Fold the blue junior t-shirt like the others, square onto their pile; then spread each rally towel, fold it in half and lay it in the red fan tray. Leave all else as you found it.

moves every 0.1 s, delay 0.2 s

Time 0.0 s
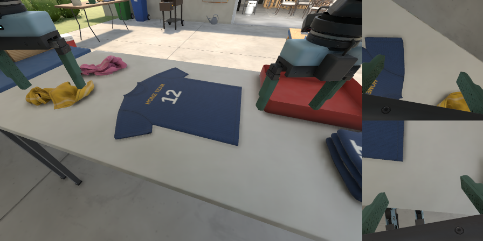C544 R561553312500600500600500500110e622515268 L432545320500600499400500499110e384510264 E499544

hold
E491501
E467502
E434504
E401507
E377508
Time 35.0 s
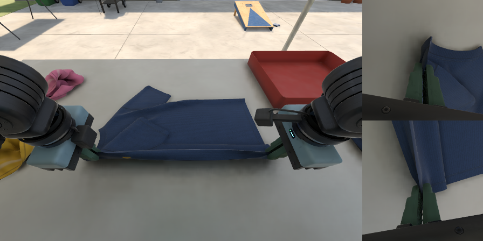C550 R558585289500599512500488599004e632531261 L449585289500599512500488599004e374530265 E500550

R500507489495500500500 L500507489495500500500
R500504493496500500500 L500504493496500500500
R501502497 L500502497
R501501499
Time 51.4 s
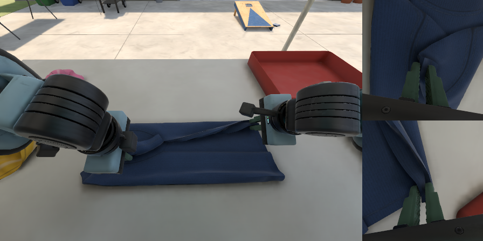C550 R557588317500584554500446584009e630536264 L469587293499597525500475597011e392528281 E500550

R501500496493500500500 L500500496496500500500
R500500495492500500511 L500500495495500500510
R500500493492500500500 L500500494495500500500
R500500492491500500500 L500500493495500500503
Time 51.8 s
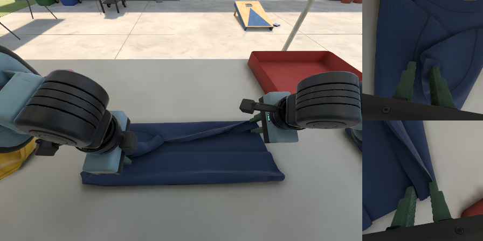C550 R558588316500589545500455589028e630535264 L469587291499598520500480598029e392528281 E500550

R500500490490500500500 L500500490493500500500
R500500489490500499505 L501499488492500500500
R500500487490500499500 L501499486492500500500
R500499485490500500500 L500499485493500500505
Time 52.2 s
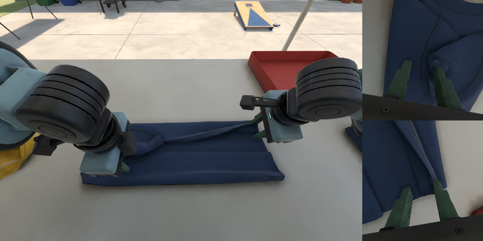C550 R557588312500594533500467594037e629534265 L469586287499599511500489599035e392528281 E500550

R501499485490500500500 L500499486492500500500
R501499486490500500504 L500498489492500500500
R500496489492500500500 L499496494494500500500
R500493491494500500500e499492500 L498494498496500500503
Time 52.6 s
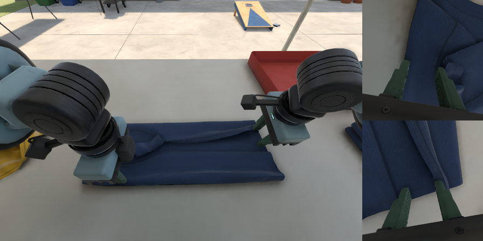C550 R558588306501598519500481598041e629533266 L469586281499600499500501600040e392529282 E500550

R501488493495500500500 L496489499
R502483494495500500503 L494484499499500500500
R503480494495500500500 L492482500499500500500
R503479495496500500500 L491482500498500500500e491490491
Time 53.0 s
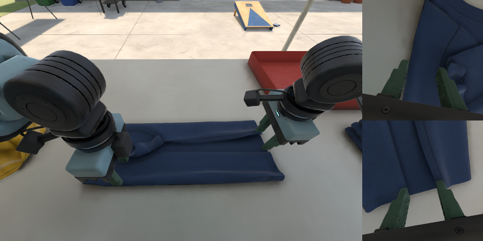C550 R558585303500599511500489599041e628531266 L468583280499600494500506600043e391528281 E500550

R503482497497500500500 L491483501
R503484499497500499500 L491485501500500500503
R503486500 L491487502
R502487500499500500500 L490488503501500500500
